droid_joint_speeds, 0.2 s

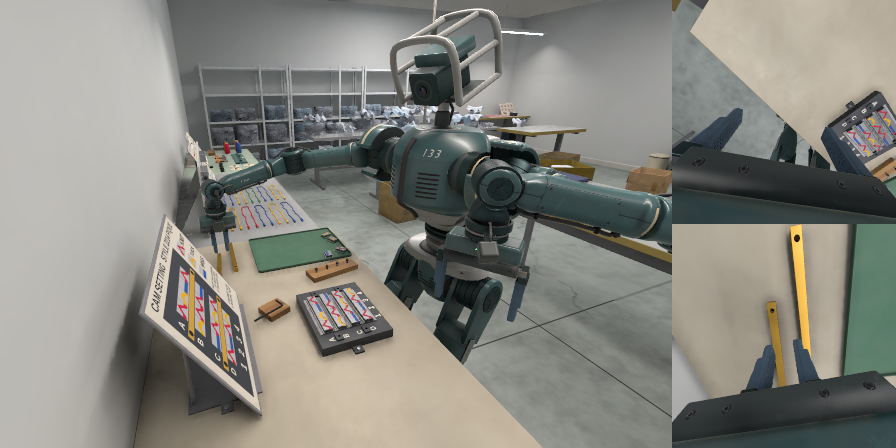R joints 77 51 -88 56 -92 79 101, 549 -451 62, 0 1 -100, -99 10 0, 26. L joints 136 90 -121 133 -80 100 -113, 297 349 232, 1 0 -100, 39 -92 0, 110. Torso joints 420. Base. Camera 752 634 574, -49 -79 -38, -85 53 0

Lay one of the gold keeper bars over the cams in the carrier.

[-0.08, -0.19, 0.03, -0.52, 0.03, -0.09, 0.14, 0.76, 0.00, 0.00, 0.00, 0.01, 0.00, 0.00, 0.00, 0.00, 0.000, 0.000, 0.000, 0.00]
